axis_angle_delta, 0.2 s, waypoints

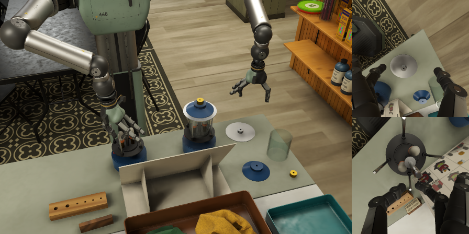R 516 -89 205, 6 9 -99, 57 82 11, 19, tips 0 -19 145, 23 99 132, 0 18 147, -23 101 131. L 377 560 159, 1 0 -100, 62 78 1, 106, tips 0 63 145, 23 -102 129, 0 -61 147, -23 -101 131. Base. Camera 1596 -135 1146, -75 20 -63, 27 96 -2

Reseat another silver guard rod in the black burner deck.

right position: 0.0 0.0 0.0; gripper: 1.1; thumb: 0.0 0.4 0.0; index: 0.0 0.3 -0.3; middle: 0.0 -0.5 0.0; ring: 0.0 0.2 -0.2
left position: 0.0 0.0 0.0; gripper: 10.6; thumb: 0.0 0.0 0.0; index: 0.0 0.0 0.0; middle: 0.0 0.0 0.0; ring: 0.0 -0.3 -0.3
base: 0.0 0.0 0.0
